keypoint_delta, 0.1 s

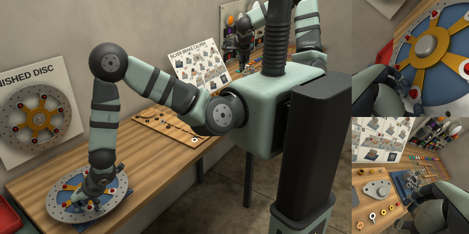R 282 439 1226, 0 100 0, 31 0 95, 23, tips 13 21 104, 20 58 105, 5 57 105, -9 34 55. L -314 628 577, 1 100 -1, 96 -1 -27, 23, tips 14 -15 90, 13 -65 91, 5 -37 59, -8 -34 52. Base. Camera 1511, -4 49 87, 100 8 0

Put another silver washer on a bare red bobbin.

R500500500502500504499500496t499499500i500501500m500501500r500500500 L500495500505499499496499502t500501500i500499500m500500502r500500502 B500500500
